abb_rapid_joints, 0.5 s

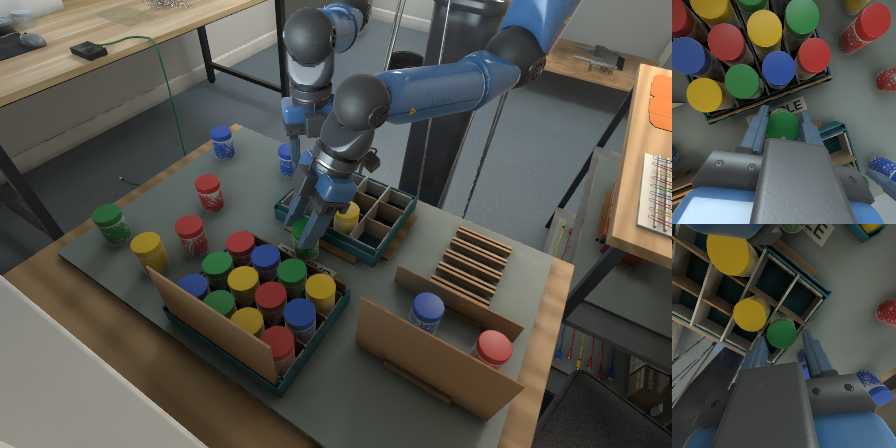R joints -20 0 108 2 -103 -24, 425 -83 98, 7 6 -100, 70 -71 1, 51. L joints -23 14 85 3 -74 -7, 567 -7 87, 37 -21 -91, -50 -87 0, 43. Torso joints 759. Base. Camera 899 249 546, -59 -34 -73, -53 85 4
T_ROB_R: MoveAbsJ [-20.1,-0.1,107.7,1.8,-102.8,-24.2], vmax, fine, tool0;
T_ROB_R: g_MoveTo 51.1;
T_ROB_L: MoveAbsJ [-23.4,13.7,84.7,2.9,-73.6,-6.9], vmax, fine, tool0;
T_ROB_L: g_MoveTo 43.2;
Set_torso [758.9];
Set_base [0.0,0.0,0.0];

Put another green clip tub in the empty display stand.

T_ROB_R: MoveAbsJ [-9.8,11.7,97.5,3.2,-99.2,-17.7], vmax, fine, tool0;
T_ROB_R: g_MoveTo 62.1;
T_ROB_L: MoveAbsJ [-25.7,10.1,100.9,4.7,-86.3,-10.6], vmax, fine, tool0;
T_ROB_L: g_MoveTo 39.3;
